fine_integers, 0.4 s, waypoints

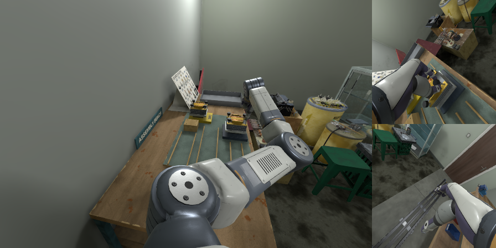R 625 1 273, 0 0 -100, 100 0 0, 96, tips 15 -12 123, 21 106 124, 4 106 125, -13 107 122, -28 104 102. L 476 771 156, -9 10 -99, -62 -79 -3, 7, tips 17 -31 125, 16 -60 126, 7 -46 63, -10 -43 56, -22 -42 51. Base. Head 83 31. Camera 61 89 552, 10 85 -52, 99 -12 0
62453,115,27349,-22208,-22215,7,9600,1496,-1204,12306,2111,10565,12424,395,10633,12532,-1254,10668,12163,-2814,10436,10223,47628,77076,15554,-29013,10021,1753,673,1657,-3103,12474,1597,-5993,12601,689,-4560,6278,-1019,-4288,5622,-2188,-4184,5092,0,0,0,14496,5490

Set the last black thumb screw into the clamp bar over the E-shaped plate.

62446,104,27355,-22207,-22215,5,9600,1492,-1200,12307,2112,10562,12425,393,10631,12533,-1256,10666,12164,-2815,10434,10224,47627,77086,15167,-29014,10022,1754,0,1752,-4590,12052,1822,-4472,12083,688,-4559,6264,-1034,-4288,5659,-2120,-4172,5120,10,3,-1,14491,5491
